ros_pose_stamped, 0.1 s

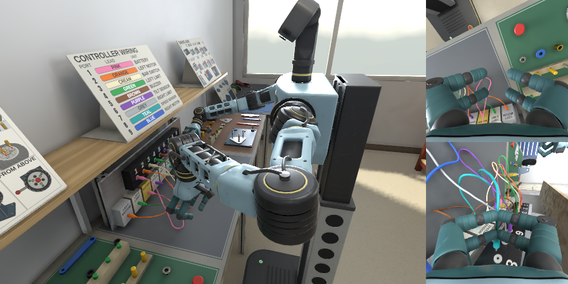R 530 -134 142, 0 91 -41, 0 41 91, 0, tips 19 -5 109, 19 6 109, -19 7 109, -19 -7 110. L 329 329 171, 0 0 -100, 38 92 0, 26, tips 19 21 109, 19 -21 109, -19 -21 109, -19 21 109. Base. Camera 104 810 660, 27 -86 -44, -96 -28 -4
right_pose: {position: {x: 0.5299, y: -0.1335, z: 0.1424}, orientation: {x: 0.002, y: 0.841, z: 0.541, w: 0.001}}
right_gripper: {position: 0.0000}
right_thumb: {thumb_x: 0.0186, thumb_y: -0.0049, thumb_z: 0.1087}
right_index: {index_x: 0.0186, index_y: 0.0063, index_z: 0.1086}
right_middle: {middle_x: -0.0186, middle_y: 0.0068, middle_z: 0.1090}
right_ring: {ring_x: -0.0186, ring_y: -0.0070, ring_z: 0.1096}
left_pose: {position: {x: 0.3293, y: 0.3291, z: 0.1714}, orientation: {x: 0.196, y: 0.981, z: -0.001, w: 0.002}}
left_gripper: {position: 0.0263}
left_thumb: {thumb_x: 0.0186, thumb_y: 0.0212, thumb_z: 0.1087}
left_index: {index_x: 0.0186, index_y: -0.0213, index_z: 0.1092}
left_middle: {middle_x: -0.0186, middle_y: -0.0209, middle_z: 0.1090}
left_ring: {ring_x: -0.0186, ring_y: 0.0212, ring_z: 0.1089}
base: {forward: 0.0000, left: 0.0000, turn_left: 0.000}

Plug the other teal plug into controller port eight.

right_pose: {position: {x: 0.5391, y: -0.1332, z: 0.1417}, orientation: {x: 0.005, y: 0.843, z: 0.538, w: 0.003}}
right_thumb: {thumb_x: 0.0186, thumb_y: 0.0051, thumb_z: 0.0999}
right_index: {index_x: 0.0186, index_y: -0.0085, index_z: 0.0957}
right_middle: {middle_x: -0.0186, middle_y: -0.0083, middle_z: 0.0960}
right_ring: {ring_x: -0.0186, ring_y: 0.0090, ring_z: 0.0956}
left_pose: {position: {x: 0.3290, y: 0.3291, z: 0.1715}, orientation: {x: 0.196, y: 0.981, z: -0.002, w: 0.001}}
left_gripper: {position: 0.0265}
left_thumb: {thumb_x: 0.0186, thumb_y: 0.0213, thumb_z: 0.1085}
left_index: {index_x: 0.0186, index_y: -0.0212, index_z: 0.1086}
left_middle: {middle_x: -0.0186, middle_y: -0.0205, middle_z: 0.1091}
left_ring: {ring_x: -0.0186, ring_y: 0.0208, ring_z: 0.1090}
base: {forward: 0.0001, left: 0.0000, turn_left: 0.000}
